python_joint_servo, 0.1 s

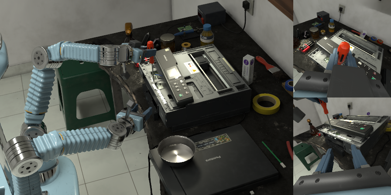R joints -87 5 -71 117 85 31 69, 511 4 164, 57 79 -24, 81 -58 0, 48. L joints 4 17 48 82 -92 82 75, 591 213 284, 77 51 -38, 56 -83 0, 24. Torso joints 254. Camera 338 -1365 1298, 11 78 -62, 98 -19 -7
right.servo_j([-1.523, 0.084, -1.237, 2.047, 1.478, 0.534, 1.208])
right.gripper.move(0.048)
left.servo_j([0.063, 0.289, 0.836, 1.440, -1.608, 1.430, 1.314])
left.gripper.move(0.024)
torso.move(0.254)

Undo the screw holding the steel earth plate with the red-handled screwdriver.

right.servo_j([-1.521, 0.087, -1.238, 2.047, 1.480, 0.535, 1.207])
left.servo_j([0.365, 0.055, 0.873, 1.568, -1.224, 0.856, 0.967])
left.gripper.move(0.000)
